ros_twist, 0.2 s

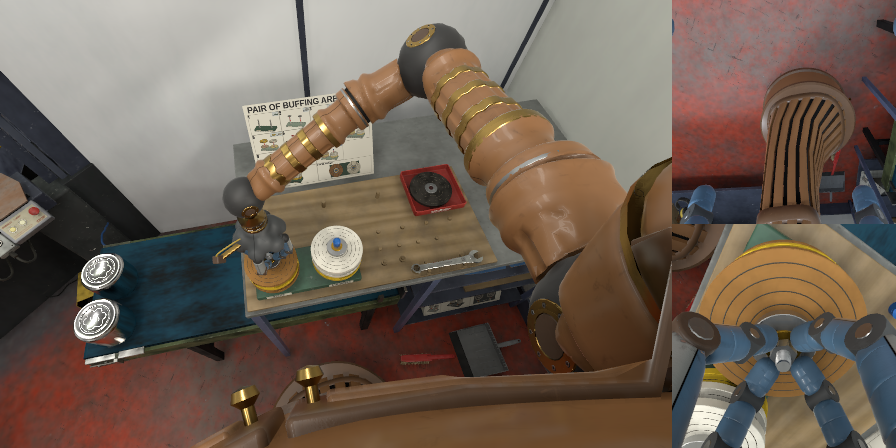R 507 49 163, 0 0 -100, 95 -32 0, 21, tips 0 -21 177, 21 0 177, 1 20 178, -20 0 177. L -32 668 359, 0 0 -100, 82 58 0, 195, tips 0 110 179, 110 0 179, 0 -110 179, -110 0 179. Base. Head -17 60. Camera 100 -16 988, 47 -15 -87, -29 -96 0

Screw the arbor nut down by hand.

right_twist: {linear: {x: -0.002, y: -0.002, z: 0.001}, angular: {x: 0.00, y: 0.00, z: 1.86}}
right_gripper: {position: 0.022}
right_thumb: {thumb_x: 0.000, thumb_y: 0.000, thumb_z: 0.000}
right_index: {index_x: 0.000, index_y: 0.000, index_z: 0.000}
right_middle: {middle_x: 0.000, middle_y: 0.000, middle_z: 0.000}
right_ring: {ring_x: 0.000, ring_y: 0.000, ring_z: 0.000}
left_twist: {linear: {x: 0.000, y: 0.000, z: 0.000}, angular: {x: 0.00, y: 0.00, z: 0.00}}
left_gripper: {position: 0.195}
left_thumb: {thumb_x: 0.000, thumb_y: 0.000, thumb_z: 0.000}
left_index: {index_x: 0.000, index_y: 0.000, index_z: 0.000}
left_middle: {middle_x: 0.000, middle_y: 0.000, middle_z: 0.000}
left_ring: {ring_x: 0.000, ring_y: 0.000, ring_z: 0.000}
cmd_vel: {linear: {x: 0.000, y: 0.000}, angular: {z: 0.00}}
head: {pan: 0.00, tilt: 0.00}
